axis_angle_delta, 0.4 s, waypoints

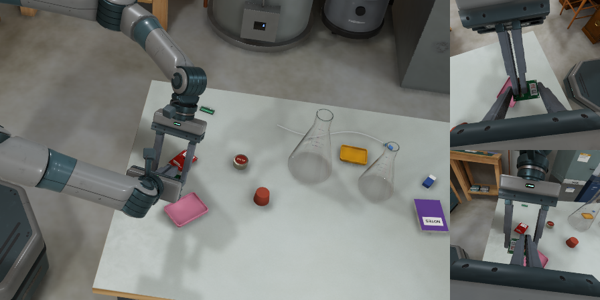R 764 51 134, 0 82 -58, 100 0 0, 6. L 755 55 102, 0 -50 -86, -100 0 0, 69. Camera 1098 -900 1369, -14 65 -75, 95 30 9

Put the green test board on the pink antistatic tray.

right position: -0.2 -0.1 -0.2; rotation: 0.38 0.46 -0.81 0.8; gripper: 0.0
left position: 0.0 0.0 0.0; rotation: 0.12 -0.21 0.97 0.4; gripper: 5.9
